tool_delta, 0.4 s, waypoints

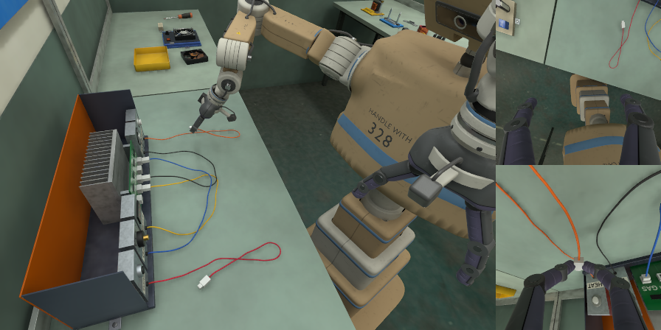R -156 560 726, -51 85 15, -29 0 -96, 9, tips 0 -13 145, 0 13 146. L 217 293 182, 0 100 0, -59 0 81, 126, tips 0 75 146, 0 -74 147. Base. Camera 646, 3 71 70, 100 -4 0

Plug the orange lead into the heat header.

R521600480487500478491t500513494i500480491 L501500500500500500500 B500500500
